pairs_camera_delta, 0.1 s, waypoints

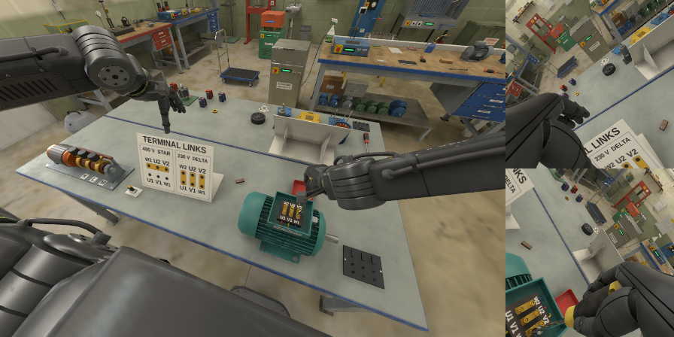R 160 60 463, 8 63 77, -5 -77 63, 22, tips 13 28 105, 18 61 105, 4 64 104, -10 59 102, -23 60 92. L -219 -139 475, 0 64 76, -13 76 -64, 81, tips 13 10 103, 18 -89 104, 3 -90 105, -11 -90 102, -24 -88 86. Base. Camera 802, 0 -64 -77

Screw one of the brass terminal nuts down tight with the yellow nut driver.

R: position x=+7 y=+2 z=-1 rotation rx=+0.2 ry=-27.3 rz=-31.7 grip=-14 thumb thumb_x=+4 thumb_y=+27 thumb_z=-11 index index_x=-1 index_y=-16 index_z=-4 middle middle_x=+0 middle_y=-10 middle_z=-2 little little_x=+0 little_y=+1 little_z=+0 | L: position x=-1 y=+0 z=+1 rotation rx=-0.3 ry=+0.1 rz=+0.2 | base forward=-1 left=+0 turn_left=+0.0
